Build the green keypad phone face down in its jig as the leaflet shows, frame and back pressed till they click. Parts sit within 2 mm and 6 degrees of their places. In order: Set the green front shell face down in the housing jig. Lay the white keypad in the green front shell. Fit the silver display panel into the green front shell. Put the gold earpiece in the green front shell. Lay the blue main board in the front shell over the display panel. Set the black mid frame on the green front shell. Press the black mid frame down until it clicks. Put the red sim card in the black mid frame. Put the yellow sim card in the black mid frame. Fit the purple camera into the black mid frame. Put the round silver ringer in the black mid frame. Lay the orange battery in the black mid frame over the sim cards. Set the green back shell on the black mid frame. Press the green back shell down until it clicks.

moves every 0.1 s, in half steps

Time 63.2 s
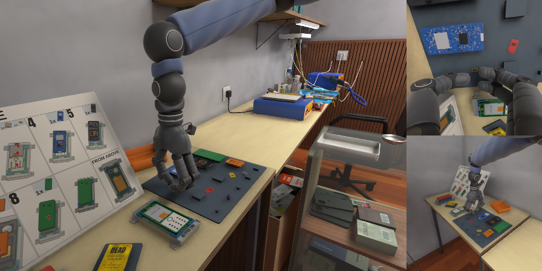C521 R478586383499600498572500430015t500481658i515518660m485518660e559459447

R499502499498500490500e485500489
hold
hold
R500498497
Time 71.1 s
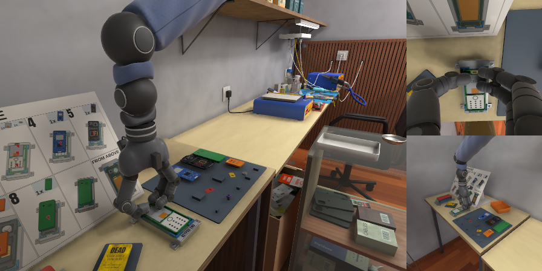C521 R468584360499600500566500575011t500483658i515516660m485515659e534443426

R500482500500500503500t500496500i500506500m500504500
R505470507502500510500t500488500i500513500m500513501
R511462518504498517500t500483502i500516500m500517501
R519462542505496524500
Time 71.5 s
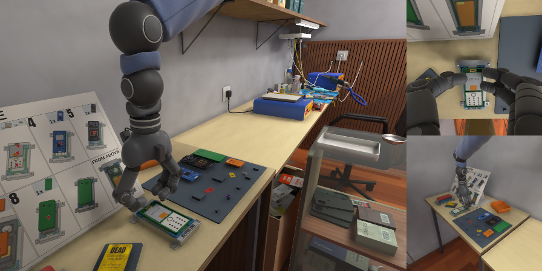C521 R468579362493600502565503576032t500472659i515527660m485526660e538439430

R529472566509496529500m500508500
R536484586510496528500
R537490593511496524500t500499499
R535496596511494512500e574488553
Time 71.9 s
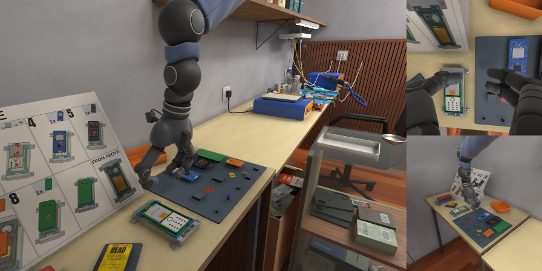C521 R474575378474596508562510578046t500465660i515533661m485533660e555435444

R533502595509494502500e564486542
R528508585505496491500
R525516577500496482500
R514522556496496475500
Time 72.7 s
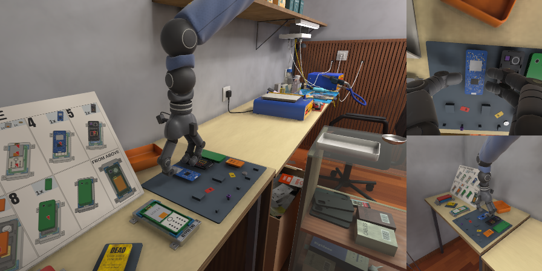C521 R482583403497600503557499582046t500465659i515533661m485534660e560435448

R500506497497500492500
hold
hold
hold
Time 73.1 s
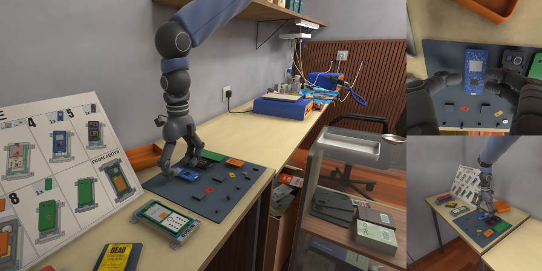C521 R482584403500600501557499582046t500465659i515533661m485534660e559436447

hold
hold
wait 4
R501502499
R503506500
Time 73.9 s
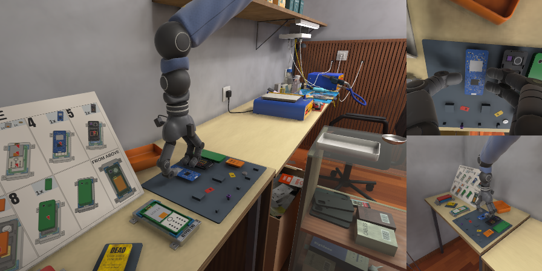C521 R482585403500600502557499582046t500465659i515533661m485534660e559436447

R503508500
R501506499
R500504497
R500502497
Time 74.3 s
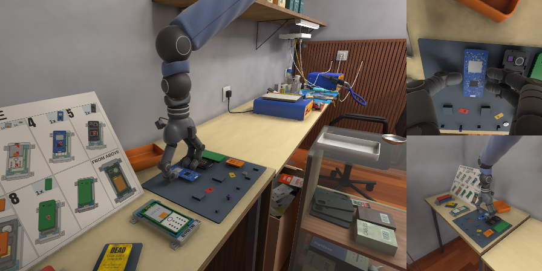C521 R482586403500600502557499582046t500465659i515533661m485534660e559438447

hold
Rt500503499i500495499m500496500
Rt500504499m500495500
Rt500503500i500495500m500495500
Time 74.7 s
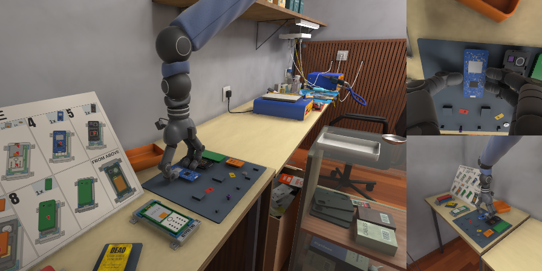C521 R482587403500600502557499582041t500467658i515530660m485531660e559438447

Ri500499500m500500501
Rt500503500i500499500m500499500
Rt500503499
Rt500503499
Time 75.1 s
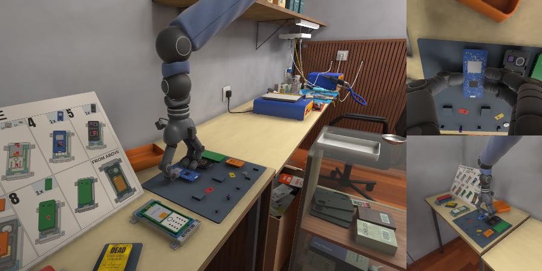C521 R482587403500600502557499582037t500470659i515529660m485529660e559438447

Ri500498499
hold
hold
R500492497m500498499
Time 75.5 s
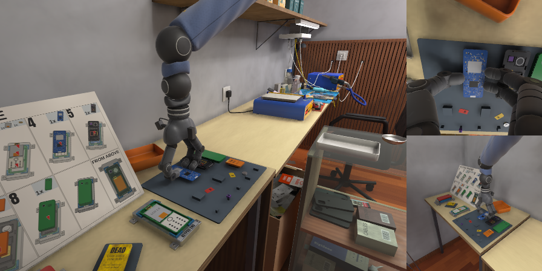C521 R482587403500600502557499582037t500470658i515529660m485529660e559438447

R500484497
R500468494
R499456486
R497452465e491468489
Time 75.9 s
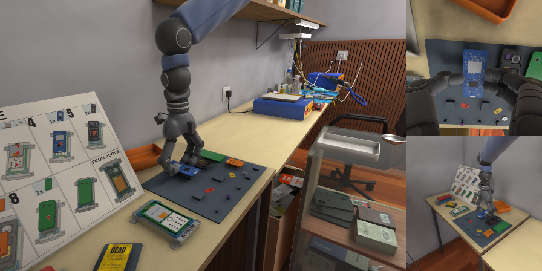C521 R482581402500600502557499582037t500470659i515529660m485529660e560434447

R493458442
R489468420
R488480409
R489492401
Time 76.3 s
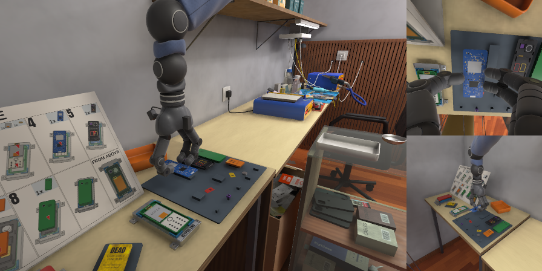C521 R480575387500600502557499582037t500470659i515529660m485529660e553430442

R489496404
R488500400
R488502403
R488508411499500499500
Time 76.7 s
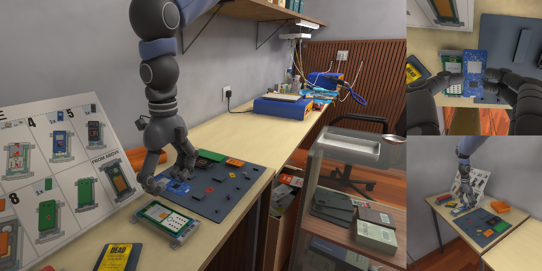C521 R478575369500600502557499582037t500470659i515529660m485529660e542433433

R489512423
R493524442
R497530462
R499528480
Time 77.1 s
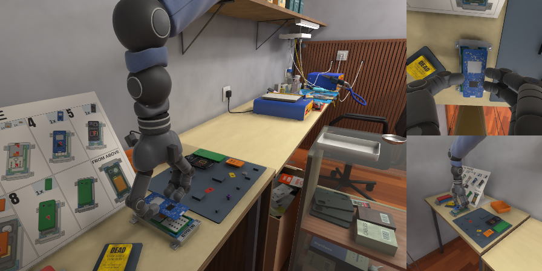C521 R476579355501600501557499582037t500470659i515529660m485529660e535438426

R500520492
R501512499
R500504500e499502499
hold
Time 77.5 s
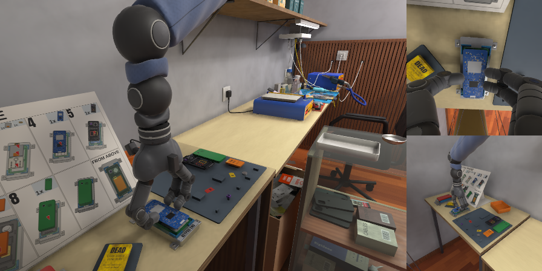C521 R476583354501600501557499582037t500470659i515529660m485529660e534441425

hold
hold
hold
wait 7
R500500497
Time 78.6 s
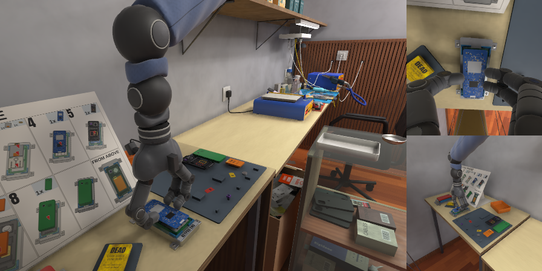C521 R476583354501600501557499582037t500470659i515529660m485529660e533440425

R500502497
R500502497501502499500
R501502499
R501502499
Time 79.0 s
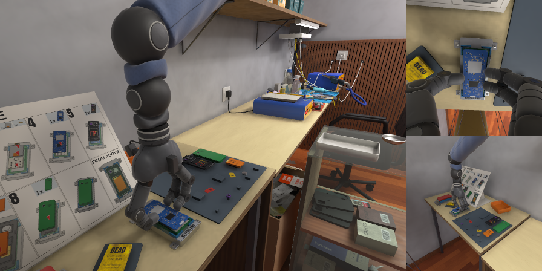C521 R476584354501600501558498581037t500470659i515529660m485529660e533441425

R501502499
R500502497
hold
hold
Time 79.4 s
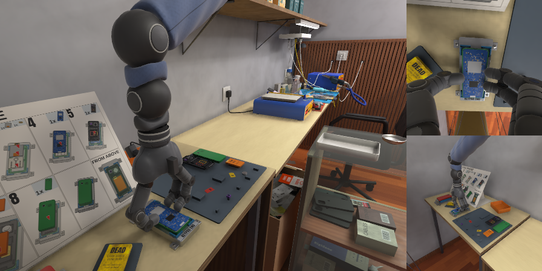C521 R476584354501600501558498581037t500470658i515529660m485529660e533441425

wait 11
Rt500501500i500499500m500499500
Rt500500501i500499500m500499500
Rt500498500i500502500m500502500
R503498497t500497500i500503500m500503500
hold
R500498497
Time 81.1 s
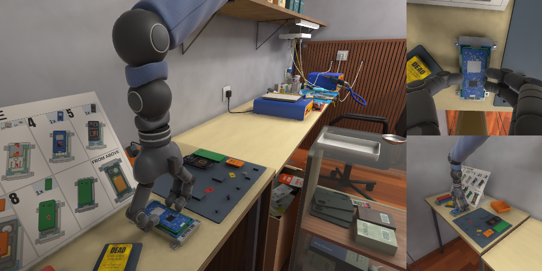C521 R477584354501600501558498581041t500468658i515530660m485531660e533441425

Rt500499500
Rt500499500
hold
hold
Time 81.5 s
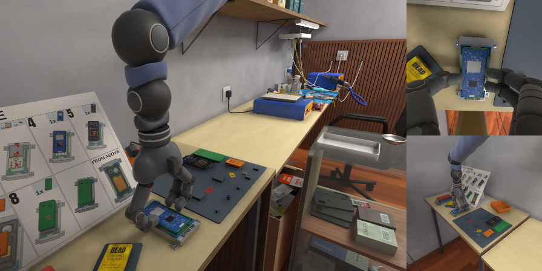C521 R476584354501600501558498581043t500467658i515531660m485532660e533441425

R501496499
R500494497t500505500i500496500m500496500
R498494496t500506500i500495500m500495500
R497496492500500503500i500495500m500495500
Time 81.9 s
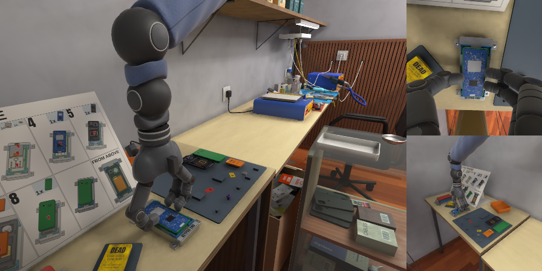C521 R476584353501600501558498581036t500470658i515529660m485529660e533441425

R495498490t500503500i500495500m500495500
R495498490t500502500i500495500m500495500
R495498490499502501500t500502500
R495498490t500503500i500498500
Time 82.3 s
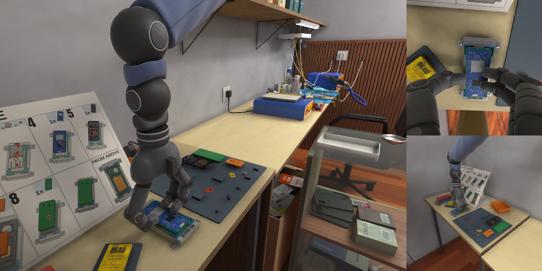C521 R476584352500600501558499581028t500473658i515524660m485524660e533441424

Rt500500499
R497498494t500502499i500497499m500497499
R498500496t500499500i500499500m500499500
Rt500502500i500498500m500498500
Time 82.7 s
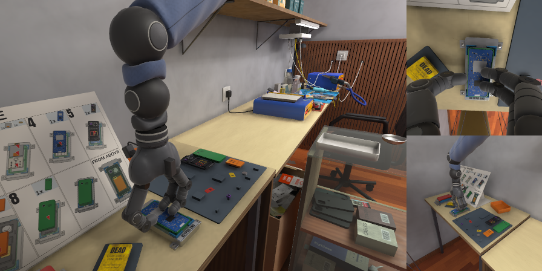C521 R475584351499600501559500581024t500475658i515521660m485521660e532442424

R500502497t500501501i500501501m500501501
R500502497m500501500
R501502499
hold
